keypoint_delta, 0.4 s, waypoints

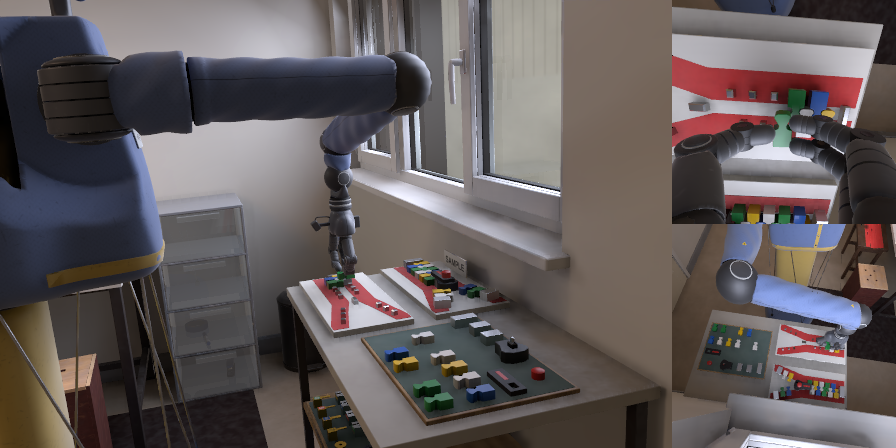R -10 473 1555, 0 100 0, -26 0 97, 16, tips 0 -22 159, 15 15 160, -15 18 160. Camera 537, -2 21 98, 100 7 0

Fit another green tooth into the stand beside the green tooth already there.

R500505499495500515503500487t500506497i500495498m500495498
